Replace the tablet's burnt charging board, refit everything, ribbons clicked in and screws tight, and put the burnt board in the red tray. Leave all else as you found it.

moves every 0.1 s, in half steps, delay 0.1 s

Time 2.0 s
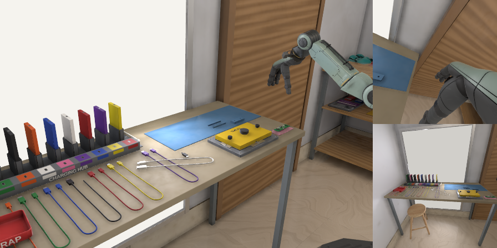C523 R608606621500600500464500593115t519487648i527625649m505626650r484626645e677588540

hold
B500500501
B500500505
B500500510
B500500516
B500500521
B500500525
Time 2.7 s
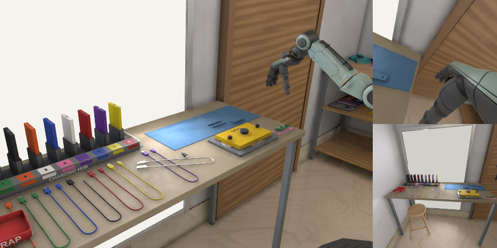C523 R605606618500600500461500592115t519487648i527625649m505626650r484626645e676588540

R499500498 B500500530
B500500534
B500500538
B500500542
R498500500 B500500547
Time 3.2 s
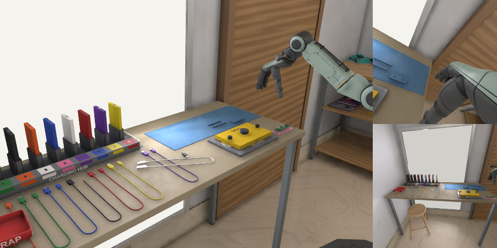C523 R592606605500600500450500587115t519487648i527625649m505626650r484626645e672588536

B500500550
B500500553
B500500556
B500500560
R500500498 B500500562
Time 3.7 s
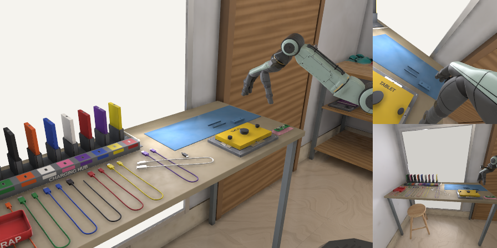C523 R574606582500600500434500575115t519487648i527625649m505626650r484626645e667588530

B500500564
B500500565
B500500567
B500500568
B500500569
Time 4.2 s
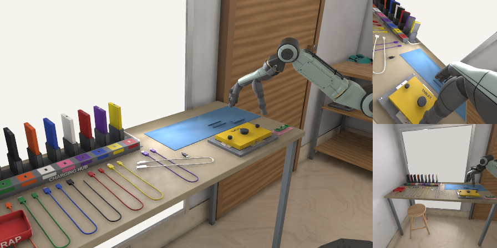C523 R559606547500600500417500556115t519487648i527625649m505626650r484626645e662588521

B500500569
B500500569
B500500569
B500500568
B500500567
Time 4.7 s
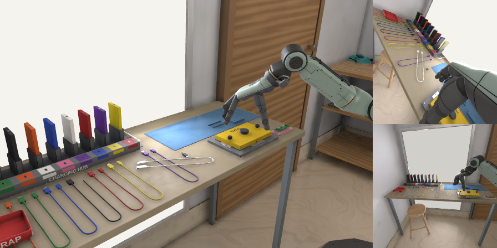C523 R553606508500600500405500532115t519487648i527625649m505626650r484626645e659588509

B500500566
B500500564
B500500561
B500500559
B500500556
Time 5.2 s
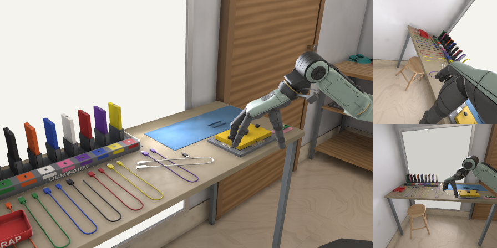C523 R556606474500600500401500510115t519487648i527625649m505626650r484626645e659588499

B500500553
B500500550
B500500547
B500500543
R499498503 B500500538
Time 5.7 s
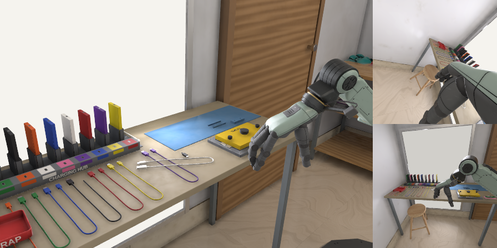C523 R565606444500600500401500489115t519487648i527625649m505626650r484626645e661588490

B500500534
B500500529
B500500525
B500500520
B500500515
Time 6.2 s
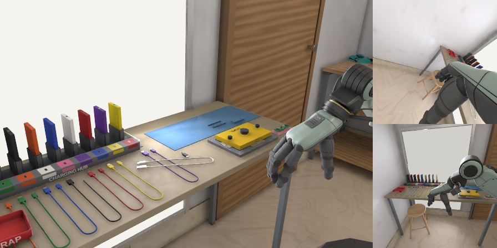C523 R575606427500600500403500476115t519487648i527625649m505626650r484626645e663588485

R499500503 B500500510
B500500506
B501500498
B505500486
B509500471
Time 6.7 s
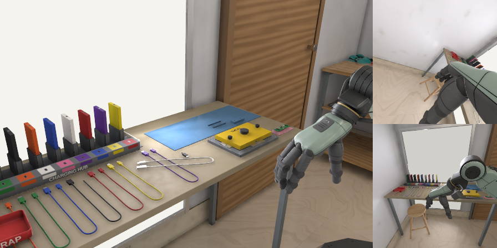C523 R578606422500600500404500472115t519487648i527625649m505626650r484626645e664588484

R496502500 B513500458
R495502503 B516499450
B517499446
B516499449
B514499456
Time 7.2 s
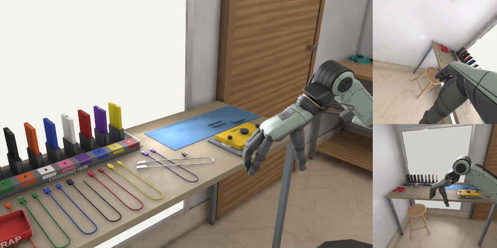C523 R559606442500600500401500488115t519487648i527625649m505626650r484626645e654588489

B511500467
R502500499 B507500481
hold
R503498497
R503498497
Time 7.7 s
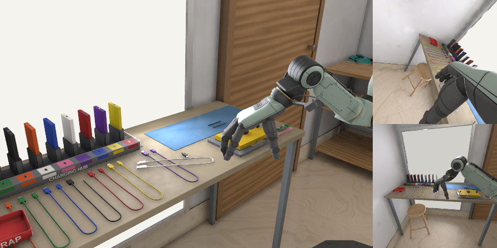C523 R548607456500600500400500498115t519487648i527625649m505626650r484626645e647588493

hold
hold
R498494501
R500488500
R502480499
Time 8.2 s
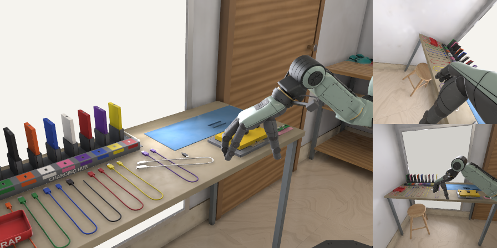C523 R548606455500600500400500498115t519487648i527625649m505626650r484626645e647588493

R500478500
R500480500
R500486500
R500492500
hold
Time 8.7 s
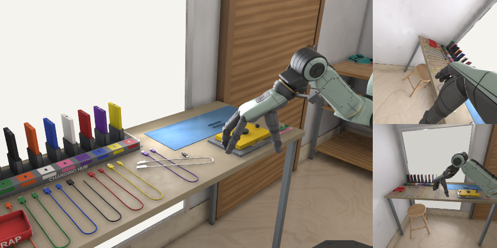C523 R548601455500600500400500498115t519487648i527625649m505626650r484626645e645588492

hold
hold
R500504500
R500516500e500516500
R500532500e500534500
R500546500e501542502
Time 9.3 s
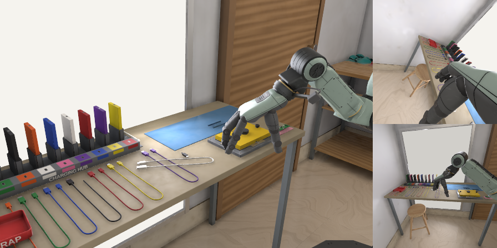C523 R548601455500600500400500498115t519487648i527625649m505626650r484626645e645589492

R500550500e504542502
R500546500e503542500
R500542500e500542500
R500540500e500542500
R500538500e500540500
